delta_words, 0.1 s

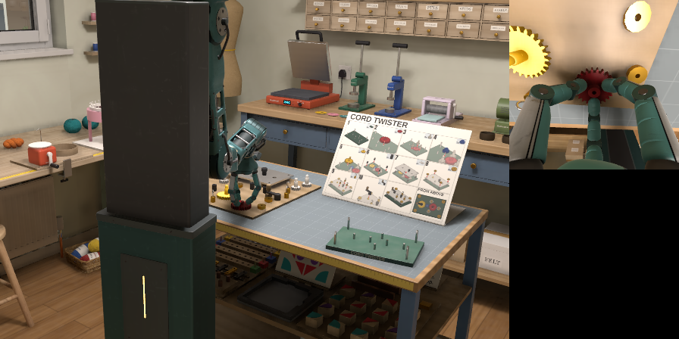R -27 618 1701, 1 100 1, 46 0 -89, 26, tips 0 -21 152, 18 11 152, -18 11 152. Base. Camera 651, 1 29 96, 100 -2 0

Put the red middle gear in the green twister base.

R down 1 tipaway 0 close 8t500505500i496498500m504498500 B500500500
